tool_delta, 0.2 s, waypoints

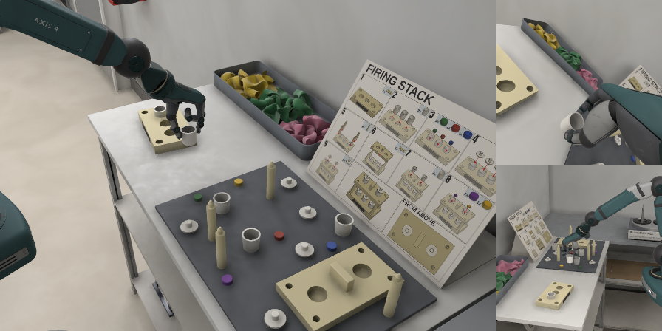R -136 564 918, 0 100 0, 86 0 51, 20, tips 15 21 124, 15 67 125, 6 45 62. Base. Camera 688, 0 59 81, 100 0 0

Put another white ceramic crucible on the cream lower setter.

R564506505501501486485t501509498i501490498m500500500 B500500500
